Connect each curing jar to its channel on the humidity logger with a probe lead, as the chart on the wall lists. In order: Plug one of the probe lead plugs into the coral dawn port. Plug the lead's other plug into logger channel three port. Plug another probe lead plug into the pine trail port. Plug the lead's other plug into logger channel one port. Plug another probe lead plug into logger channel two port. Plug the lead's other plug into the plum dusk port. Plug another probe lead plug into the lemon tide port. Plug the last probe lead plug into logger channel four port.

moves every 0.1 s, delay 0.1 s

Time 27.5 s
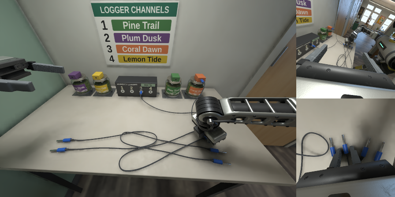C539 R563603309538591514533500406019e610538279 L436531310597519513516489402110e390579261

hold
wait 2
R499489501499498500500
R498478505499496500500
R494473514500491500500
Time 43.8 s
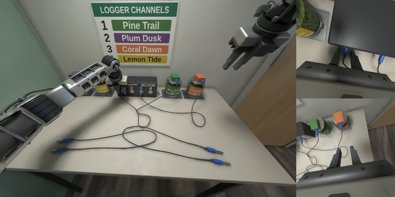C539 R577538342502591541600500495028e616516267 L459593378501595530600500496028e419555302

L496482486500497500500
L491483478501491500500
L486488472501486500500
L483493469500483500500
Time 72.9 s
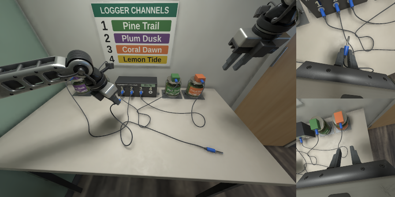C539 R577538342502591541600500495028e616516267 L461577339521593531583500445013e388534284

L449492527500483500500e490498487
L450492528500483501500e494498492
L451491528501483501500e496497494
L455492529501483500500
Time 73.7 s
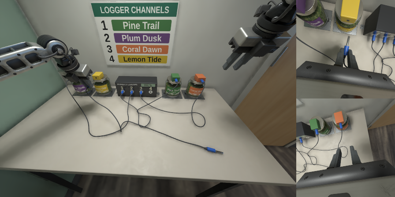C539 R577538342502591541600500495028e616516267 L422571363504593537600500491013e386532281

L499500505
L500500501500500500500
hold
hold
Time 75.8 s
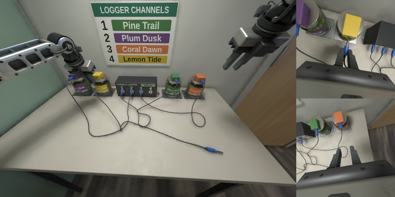C539 R577538342502591541600500495028e616516267 L422571374502593537600499495013e392531288

L501499516
L501499517
L500500516
L500500514
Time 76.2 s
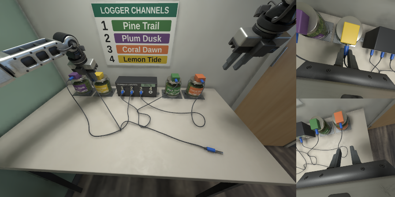C539 R577538342502591541600500495028e616516267 L422571379502593536600499495013e397531293

L500499511
hold
L500499507
L500499503
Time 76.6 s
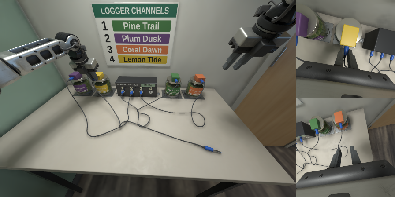C539 R577538342502591541600500495028e616516267 L422571381502594534600499495013e399531295

L500499500
L500499498
L500499497502500500500
hold
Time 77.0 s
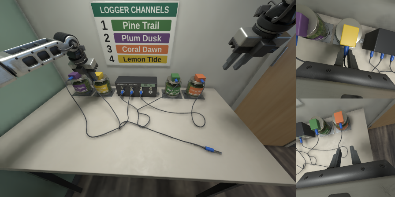C539 R577538342502591541600500495028e616516267 L422571379502593537600500495013e397531292

hold
L500499498500500500515
L500499499
L500498499
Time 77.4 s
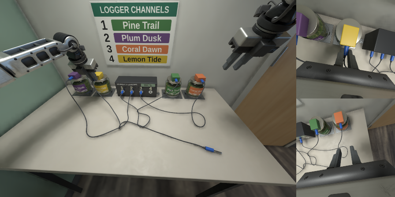C539 R577538342502591541600500495028e616516267 L422571379502593537600500495015e396531292

L500497499
L503491493500501500500
L508484486500503500500
L522486479500509500500
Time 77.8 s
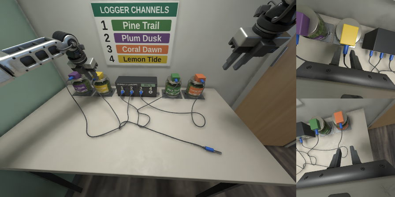C539 R577538342502591541600500495028e616516267 L423569378502593537600500495028e396530291

L536494474500514500500
L544500471500517500500
L548504471499518500500e499499499
L549507472499518500500e502500502
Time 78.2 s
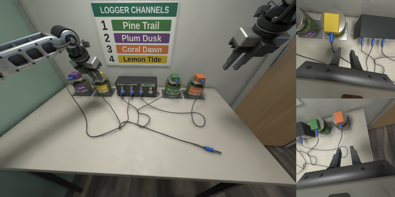C539 R577538342502591541600500495028e616516267 L436565368509592537597500476028e393530289

L549509472500518500500e504502504
L549509472500519500500e505503505
L549509472499519499500
L549509472499518499500
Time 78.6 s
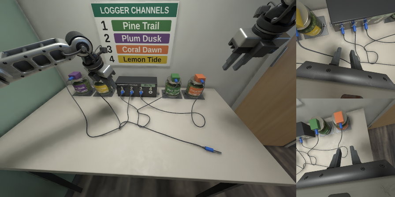C539 R577538342502591541600500495028e616516267 L457569355518593533587501451028e394531290

L549509472500518500500
L549509472500519500500
L549509472500519500500
L548508472500518499500
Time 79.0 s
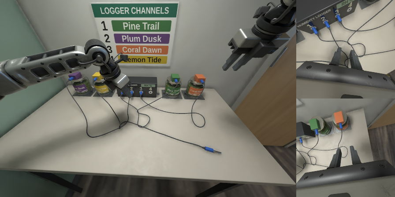C539 R577539342502591541600500495028e616516267 L478573343526593527570500429028e401533296

L548509472500518499500e526502515
L548509472500518500500e530501516
L548508471500519500500e533502515
L548509471500519500500
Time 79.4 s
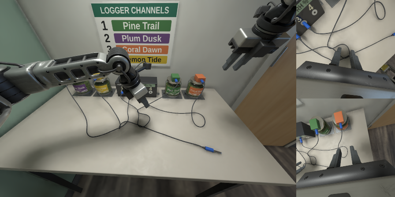C539 R577538342502591541600500495028e616516267 L499576331533593519549500413028e412534302

L547509472500518500500
L547508472500518499500
L547508471500518499500
L547509471500518500500
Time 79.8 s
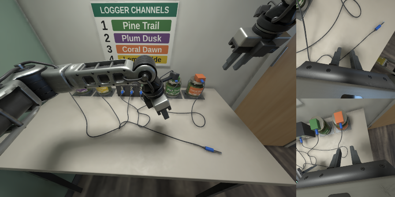C539 R577538342502591541600500495028e616516267 L520580319537593509523500403028e428535308

L548510471500519500500
L547510472500519500500
L545511473500518499500
L541514475500518499500
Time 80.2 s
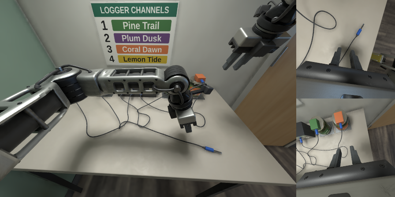C539 R577538342502591541600500495028e616516267 L540584306538593498495500400028e448538310

L535517478500517500500
L523519485500513500500
L512519492500509499500
L504512498500505499500
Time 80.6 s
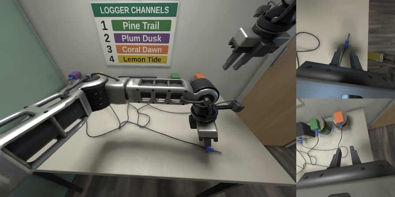C539 R577538342502591541600500495028e616516267 L555591297536593489471500404028e463542307

hold
hold
hold
L502507499
